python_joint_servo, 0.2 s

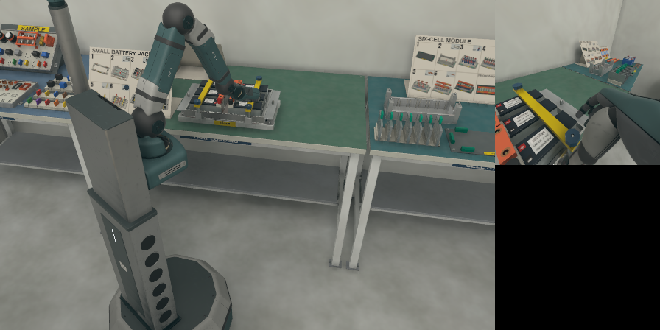R joints -2 24 131 -24 50, 588 56 995, 34 48 -81, 81 -59 0, 51, tips 9 -3 122, 15 82 125, 7 44 74. Torso joints 683. Base. Camera -553 -1097 1947, 54 56 -63, 71 -71 -1
arm.servo_j([-0.038, 0.423, 2.280, -0.427, 0.880])
arm.gripper.move(0.051)
arm.move_thumb(0.009, -0.003, 0.122)
arm.move_index(0.015, 0.082, 0.125)
arm.move_middle(0.007, 0.044, 0.074)
torso.move(0.683)
base.move(0.000, 0.000, 0.000)

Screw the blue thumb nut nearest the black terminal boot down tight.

arm.servo_j([-0.038, 0.294, 2.273, -0.291, 0.879])
arm.gripper.move(0.040)
arm.move_thumb(0.014, 0.008, 0.124)
arm.move_index(0.015, 0.085, 0.125)
base.move(0.000, 0.000, -0.001)
